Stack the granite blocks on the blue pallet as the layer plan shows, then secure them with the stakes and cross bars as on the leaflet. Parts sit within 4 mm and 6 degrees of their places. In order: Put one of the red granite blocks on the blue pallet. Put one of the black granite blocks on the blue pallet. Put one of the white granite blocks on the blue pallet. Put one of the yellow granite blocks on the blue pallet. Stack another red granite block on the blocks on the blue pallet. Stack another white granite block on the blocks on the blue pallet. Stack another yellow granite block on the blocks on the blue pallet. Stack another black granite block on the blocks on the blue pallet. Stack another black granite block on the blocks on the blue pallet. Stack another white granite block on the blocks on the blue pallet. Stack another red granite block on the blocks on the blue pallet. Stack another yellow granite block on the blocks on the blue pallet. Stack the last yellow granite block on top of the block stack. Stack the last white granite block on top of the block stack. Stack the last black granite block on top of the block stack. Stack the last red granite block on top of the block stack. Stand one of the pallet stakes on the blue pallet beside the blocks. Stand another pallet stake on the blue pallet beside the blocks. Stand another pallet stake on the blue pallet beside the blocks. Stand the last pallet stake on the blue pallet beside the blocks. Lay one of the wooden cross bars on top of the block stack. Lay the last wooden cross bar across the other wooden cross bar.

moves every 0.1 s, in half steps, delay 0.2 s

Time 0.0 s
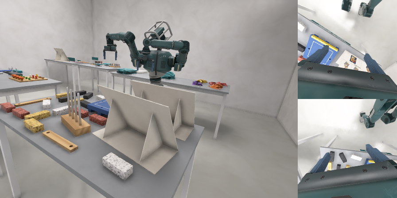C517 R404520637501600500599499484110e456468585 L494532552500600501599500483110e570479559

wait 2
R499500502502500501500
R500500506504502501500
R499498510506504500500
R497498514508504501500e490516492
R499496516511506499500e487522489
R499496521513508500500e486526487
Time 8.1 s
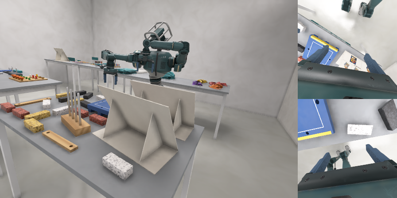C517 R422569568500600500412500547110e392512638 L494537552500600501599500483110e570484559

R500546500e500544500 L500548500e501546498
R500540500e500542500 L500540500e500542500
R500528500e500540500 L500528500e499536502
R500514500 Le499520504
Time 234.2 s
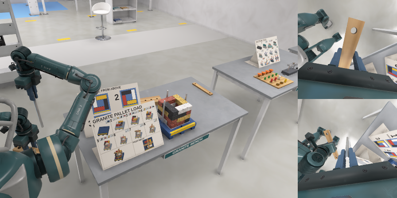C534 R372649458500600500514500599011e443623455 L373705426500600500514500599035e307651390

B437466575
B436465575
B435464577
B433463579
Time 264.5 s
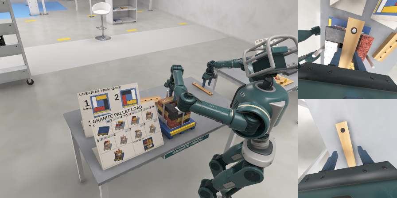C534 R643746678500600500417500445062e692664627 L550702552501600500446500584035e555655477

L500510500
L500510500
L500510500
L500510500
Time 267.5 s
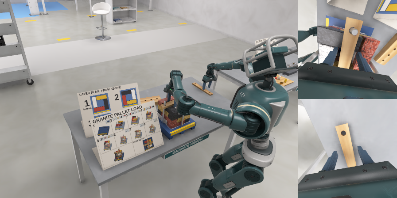C534 R644754676500600500417500444062e691666627 L550711552500600500446500584058e555659476

R500520500500500500460
R500508500500500500460
R500502500500500500460
R500500500500500500464
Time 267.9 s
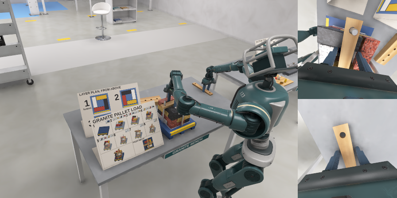C534 R644759676500600500417500444040e689669627 L550711552501600500446500584058e555659476

hold
hold
hold
R500488500 L502496500
R497474496 L502486500
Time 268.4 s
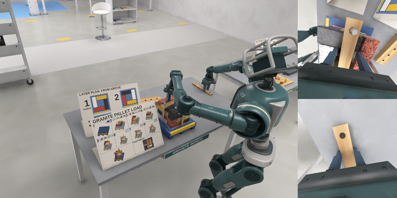C534 R644759676500600500417500444035e689669627 L550711552500600500446500584058e555659476

R490456483 L500472498
R480444468 L499460496
R464440444 L497452490
R451442424498500500500e522470497 L494448483e497486494
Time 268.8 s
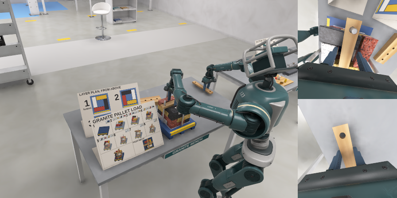C534 R641749672500600500417500444035e693665627 L550704551500600500446500584058e555656476

R444442413e514472498 L491450467e494476473
R441442407e506476499 L487456451e492470455
R441442405e500478498 L484464442
R443442407e490478499 L484476440
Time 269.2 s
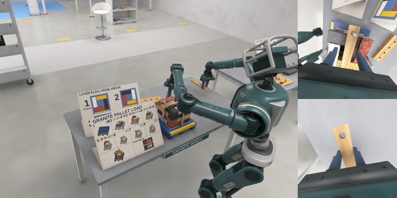C534 R630737654500600500417500444035e697659627 L548694544500600500446500584058e554651470

R441440407 L481488432
R441442407498502500500 L480496424
R441442407 L479504422
R441440405 L480510424
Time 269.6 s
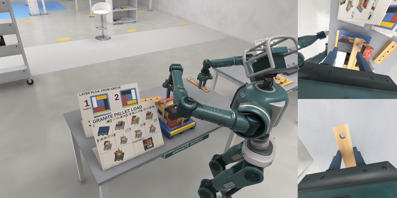C534 R618725634500600500417500445035e693655627 L544692529500600501446500584058e552651457

R441440407e445464495 L481514434
R441442407e438460492 L484516442
R441442409e436460489 L488514453498500500500
R443442409 L489510465
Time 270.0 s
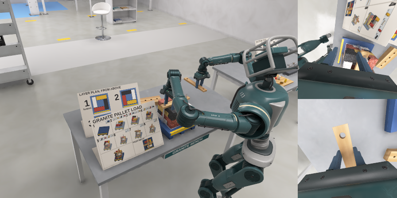C534 R607714617500600500417500445035e682648626 L541694517500600501446500584058e551653443

R443442407 L493506477
R443442407 L496504486
R441440407 L497502492
R441442407500502502500e426458460
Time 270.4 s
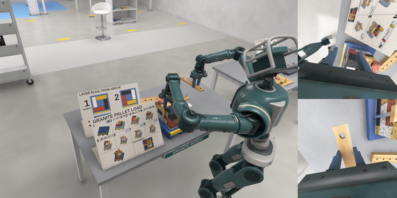C534 R594701595501600500417500445035e667640622 L539696511500600500446500584058e552654438

R441450407e423460452 L500500500
R438458403e422466446
R436476400e417478441
R436492398e417488437
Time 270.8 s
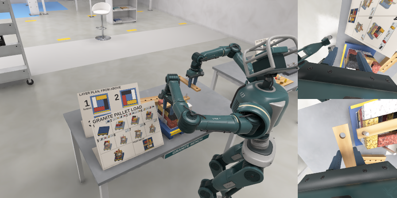C534 R583692578500600500416500445035e651633612 L539696511500600500446500584058e552654438

R436504398e418496430
R438510401e424502428
R446516413e435508434
R456518429e448510444
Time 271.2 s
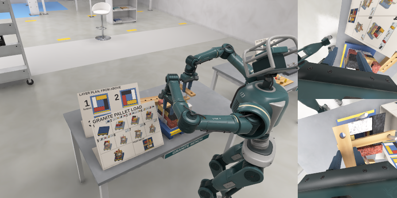C534 R570692557501600500416501445035e633631597 L539696511500600500446500584058e552654438

R469514454
R480508472
R490504487
hold
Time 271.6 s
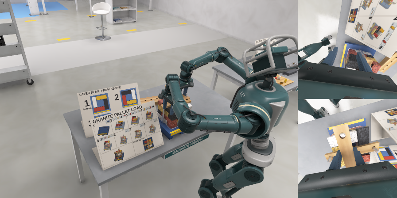C534 R563694545500600500416500445035e625633588 L539696511500600500446500584058e552654438

hold
hold
R502502500
R502506500
R500508500
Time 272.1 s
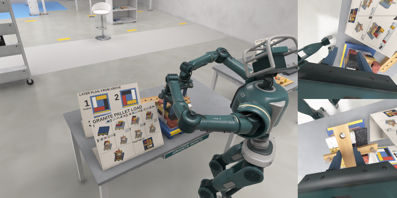C534 R563695545500600500416500445035e625633588 L539696511500600500446500584058e552654438

R500510500502500500500
R500510500
R500510500
R500510500
